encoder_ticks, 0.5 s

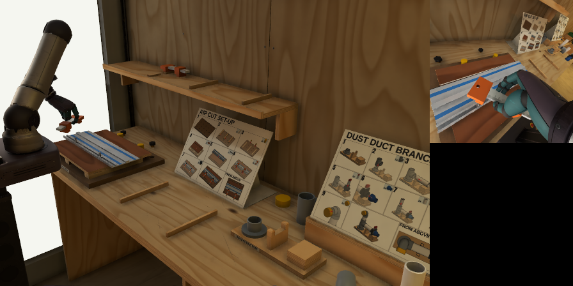R joints -26 41 49 106 -68 80 165, 365 326 185, 18 16 -97, 59 -81 -2, 21, tips 16 27 124, 24 63 126, 7 63 126, -10 43 55, -22 42 51. Torso joints 725. Base. Camera -380 -1495 811, 62 69 -37, 74 -67 -1
1754,2519,2609,3253,1272,2953,3930,21,16,27,124,24,63,126,7,63,126,-10,43,55,-22,42,51,725,0,0,2048

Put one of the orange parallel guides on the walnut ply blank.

1511,2566,2343,3098,1537,2978,4034,6,17,48,118,22,52,122,6,53,122,-10,43,55,-22,42,51,725,0,0,2048
